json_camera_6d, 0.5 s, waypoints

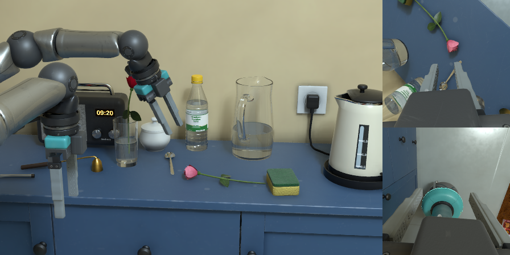R -233 136 1114, 0 94 33, -8 33 -94, 80. L -45 -5 1459, 38 80 46, -69 58 -43, 26. Camera 620, 0 -95 -33
{"right": {"position": [-0.233, 0.136, 1.114], "rotation": [0.997, 0.028, -0.078, -0.083, 0.326, -0.942], "gripper": 0.080}, "left": {"position": [-0.045, -0.005, 1.459], "rotation": [0.617, 0.153, -0.772, -0.688, 0.581, -0.435], "gripper": 0.026}}

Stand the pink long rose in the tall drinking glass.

{"right": {"position": [-0.233, 0.136, 1.114], "rotation": [0.997, 0.028, -0.078, -0.083, 0.326, -0.942], "gripper": 0.080}, "left": {"position": [0.001, 0.046, 1.467], "rotation": [0.734, -0.396, -0.551, -0.293, 0.548, -0.784], "gripper": 0.026}}
